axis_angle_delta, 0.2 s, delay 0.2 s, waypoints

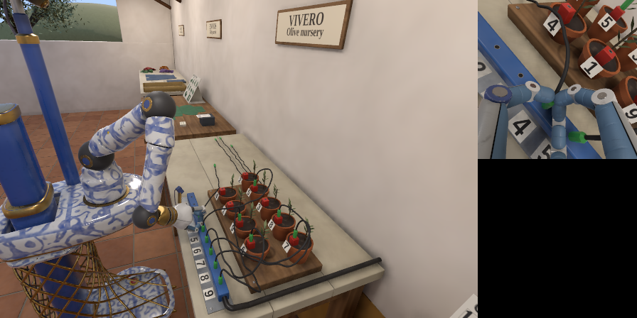R 369 -206 61, 80 32 -51, 37 -93 -1, 1, tips 0 -12 132, 2 2 132, -7 6 132. Base. Camera 142 -928 680, 41 79 -45, 89 -45 3

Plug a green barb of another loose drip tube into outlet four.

position: -0.1 -0.3 -1.3; rotation: -0.40 0.92 0.00 1.1; gripper: 2.0; thumb: 0.0 2.2 -1.8; index: -2.7 -1.6 -3.3; middle: 2.2 -1.5 -2.7
base: 0.0 0.0 0.0
